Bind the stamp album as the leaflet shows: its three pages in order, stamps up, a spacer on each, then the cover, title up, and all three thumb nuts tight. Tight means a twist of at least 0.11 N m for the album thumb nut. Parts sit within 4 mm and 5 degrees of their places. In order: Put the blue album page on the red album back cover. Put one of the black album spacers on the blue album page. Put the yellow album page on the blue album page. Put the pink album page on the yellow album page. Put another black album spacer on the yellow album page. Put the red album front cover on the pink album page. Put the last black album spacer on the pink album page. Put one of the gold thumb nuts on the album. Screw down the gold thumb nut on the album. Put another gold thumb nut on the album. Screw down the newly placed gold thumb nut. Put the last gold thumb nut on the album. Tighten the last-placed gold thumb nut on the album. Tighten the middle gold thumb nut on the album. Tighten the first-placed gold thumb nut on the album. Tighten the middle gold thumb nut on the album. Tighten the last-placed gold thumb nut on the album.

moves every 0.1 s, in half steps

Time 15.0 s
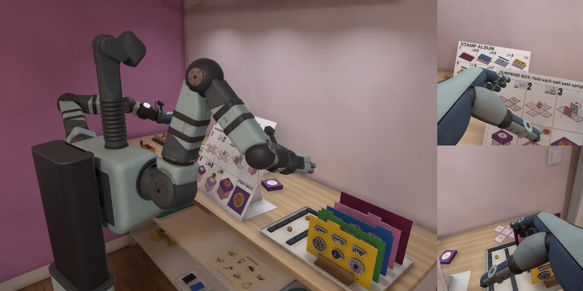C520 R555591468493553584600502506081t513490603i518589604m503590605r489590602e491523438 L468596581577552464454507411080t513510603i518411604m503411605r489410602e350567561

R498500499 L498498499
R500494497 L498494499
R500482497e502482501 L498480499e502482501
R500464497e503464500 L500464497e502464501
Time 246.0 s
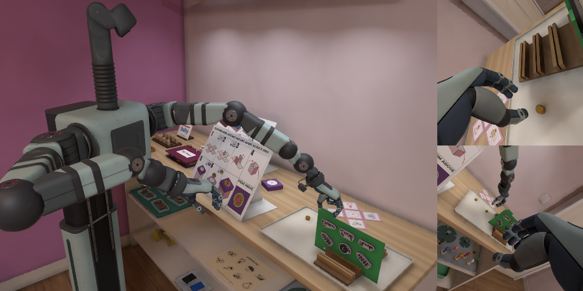C520 R493610440532594513587465535025t513521604i518558605m503558605r490558602e409570373 L597650492501600500404501529029t512482605i520440605m505440605r492466556e512567520

L499520502
L497506503
hold
hold
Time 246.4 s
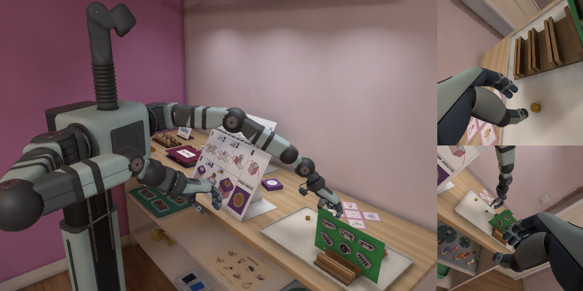C520 R493610440532594513587465535025t513521604i518558605m503558605r490558602e409570373 L597653492500600500404500529029t512482605i520440605m505440605r492466556e513571520

hold
hold
L497496501
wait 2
L497496501
hold
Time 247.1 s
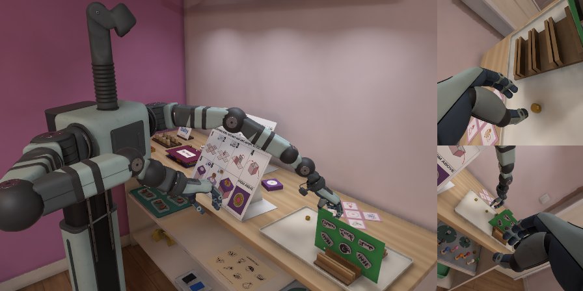C520 R493610440532594513587465535025t513521604i518558605m503558605r490558602e409570373 L597653492500600500404500529029t512482605i520440605m505440605r492466556e513571520

hold
L497520503
L494542504
L494552504
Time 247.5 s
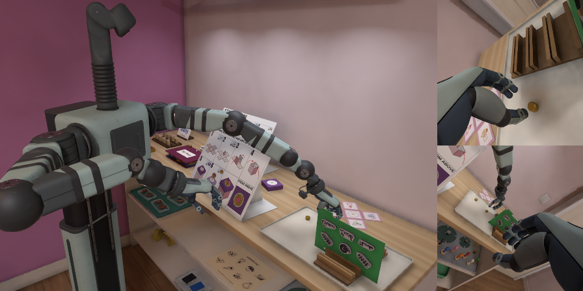C520 R493610440532594513587465535025t513521604i518558605m503558605r490558602e409570373 L597657492500600500404500529029t512482605i520440605m505440605r492466556e513575520

L497546503
L497538503
L495528502500500500500
L496514500
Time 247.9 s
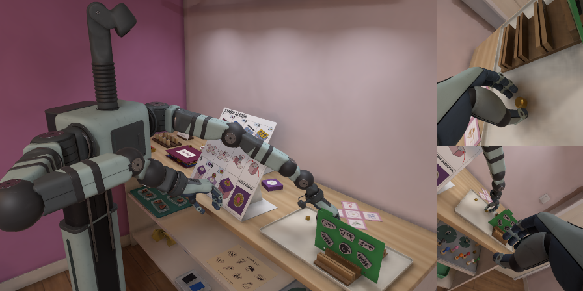C520 R493610440532594513587465535025t513521604i518558605m503558605r490558602e409570373 L597666493500600500404500529029t512482605i520440605m505440605r492466556e511585520

hold
hold
hold
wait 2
L492496503
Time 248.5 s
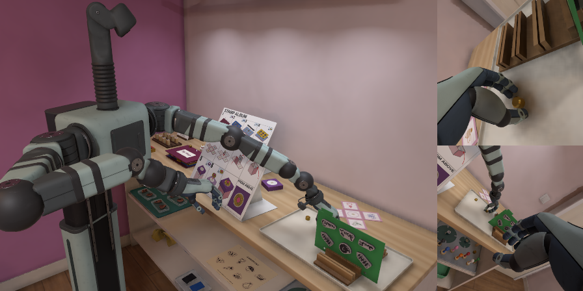C520 R493610440532594513587465535025t513521604i518558605m503558605r490558602e409570373 L597666493500600500404500529029t512482605i520440605m505440605r492466556e511587520

hold
hold
hold
Lt501492500i498504501m498505500
Lt501490500m498504501
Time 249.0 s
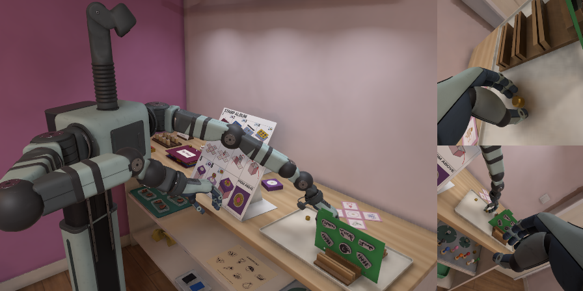C520 R493610440532594513587465535025t513521604i518558605m503558605r490558602e409570373 L597666493500600500404500529027t512480605i519441605m505441605r492466556e511586520

Lt501490500m499504501
Lt501490499i500504500m500505500
Li500505500m500506500
Lt501492499m500506499
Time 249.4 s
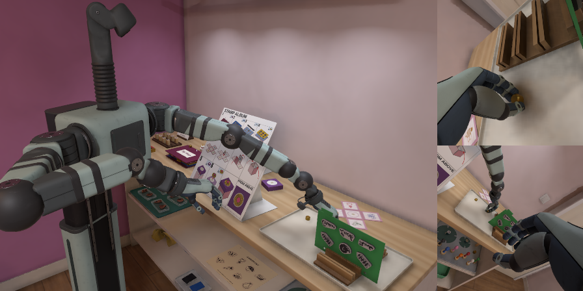C520 R493610440532594513587465535025t513521604i518558605m503558605r490558602e409570373 L597666493500600500404500529012t513470605i518444607m503447606r492466556e511586520

Lt501488497i500506500m500506499
Lt501483495i500507499m500507498
Lm500508497
Lt500484495m500509496
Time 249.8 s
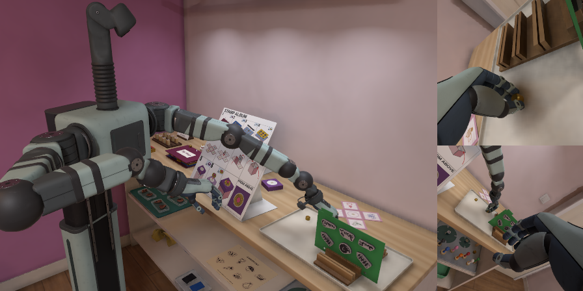C520 R493610440532594513587465535025t513521604i518558605m503558605r490558602e409570373 L597666493500600500404500529009t514468605i519444607m503449607r492466556e511586520

Lt499486495
L495498502
hold
hold
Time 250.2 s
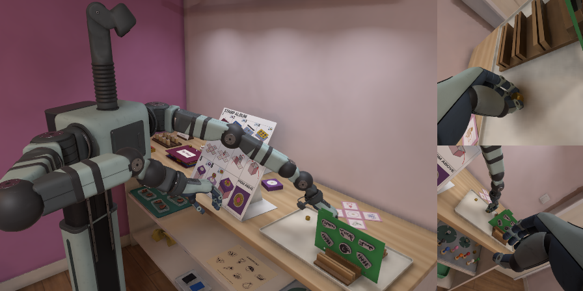C520 R493610440532594513587465535025t513521604i518558605m503558605r490558602e409570373 L597666493500600500404500529006t513467605i519443608m502452605r492466556e511585520

L496494500
L496490500
L496484500
L495482502
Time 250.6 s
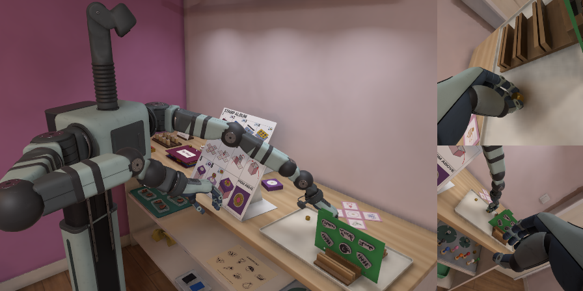C520 R493610440532594513587465535025t513521604i518558605m503558605r490558602e409570373 L597665493500600500404500529006t513466605i519443608m502452605r492466556e512583520

L497486503
hold
hold
L495498502
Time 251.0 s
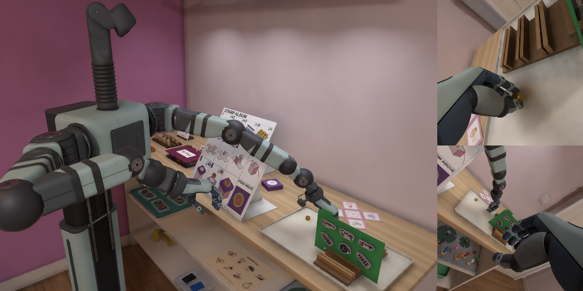C520 R493610440532594513587465535025t513521604i518558605m503558605r490558602e409570373 L597663493500600500404500529006t513466605i519443608m502452605r492466556e512582520

hold
hold
L495476502
L495452502500498500500
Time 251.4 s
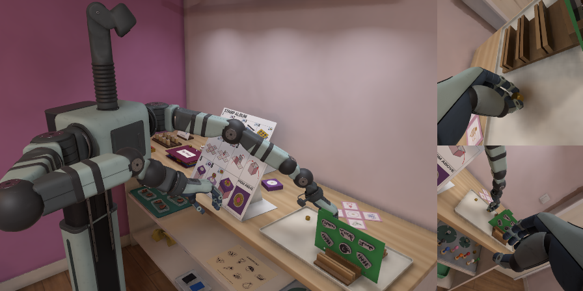C520 R493610440532594513587465535025t513521604i518558605m503558605r490558602e409570373 L597662493500600500404500529006t513466605i519443608m502452605r492466556e512580520

L494428504498492499500
L488416508498484499500
L478404517496468498500
L466398524493452495500
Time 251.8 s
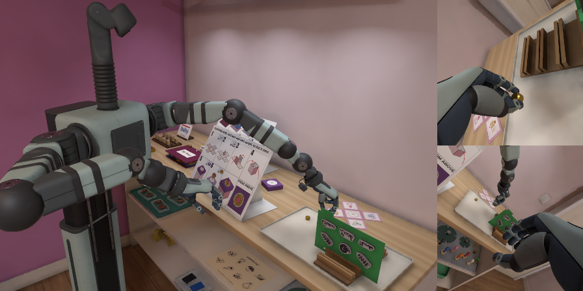C520 R493610440532594513587465535025t513521604i518558605m503558605r490558602e409570373 L595646494501600498401501516006t513466605i519443608m502452605r492466556e512560520

L455396529492446494500
L452396531492446492500
L449400532492448492500
L445404533492448492500
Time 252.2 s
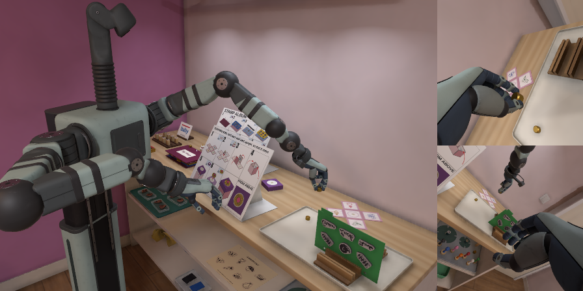C520 R493610440532594513587465535025t513521604i518558605m503558605r490558602e409570373 L586624500508599494403506478006t513466605i519443608m502452605r492466556e504537522

L441406536493450491500
L438408537493452491500
L437410536492454488500
L434412537492454488500
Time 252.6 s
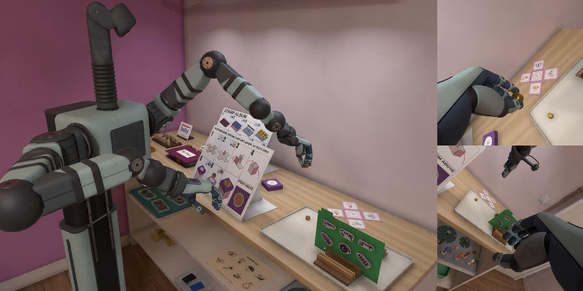C520 R493610439532594513587465535025t513521604i518558605m503558605r490558602e409570373 L575608507517598492415510449006t513466605i519443608m502452605r492466556e493522524

L435418535492456488500
L441426531494460489500
L452442525495470491500
L466460518496478494500
